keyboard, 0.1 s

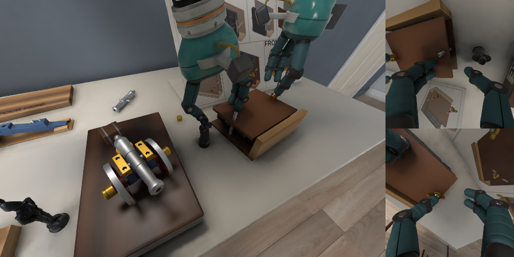R 191 147 296, 0 100 0, 21 0 98, 49, tips 0 -30 144, 12 35 146, -12 36 146. L 54 172 227, 29 95 11, -88 31 -35, 55, tips 0 37 146, 12 -35 147, -12 -35 147. Base. Head 15 45. Camera 225, 0 71 71, 100 0 0

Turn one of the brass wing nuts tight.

R> a4 w2 z29 thumb 0 -2 0 L> z4
